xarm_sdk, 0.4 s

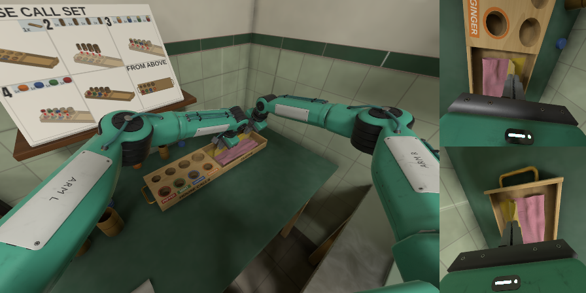R 832 -251 912, 37 23 -90, -77 -47 -44, 2. L 739 -101 906, 35 23 -91, 78 47 42, 2. Base. Head -8 40. Camera 141 -14 1415, 76 -11 -65, -14 -99 0
right.set_servo_cartesian([831.8, -251.0, 911.8, -154.1, 0.0, -58.8])
right.set_gripper_position(15)
left.set_servo_cartesian([739.0, -100.7, 905.6, 155.1, -0.5, 121.5])
left.set_gripper_position(17)
base.move(0.0, 0.0, 0.0)
head.move(-8.0, 40.0)

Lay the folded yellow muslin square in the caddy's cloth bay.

right.set_servo_cartesian([812.9, -262.4, 890.1, -158.7, 0.4, -58.8])
right.set_gripper_position(35)
left.set_servo_cartesian([719.5, -112.6, 883.9, 159.4, -0.7, 121.4])
left.set_gripper_position(39)
